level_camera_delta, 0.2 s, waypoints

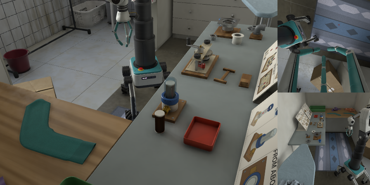R -112 635 1474, 0 100 1, -67 1 -75, 30, tips 0 -21 199, 19 11 199, -19 11 199. Base. Camera 1377, -3 56 83, 100 5 0

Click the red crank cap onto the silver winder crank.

R500519499500500500501t500500500i500500500m500500500 B500500500
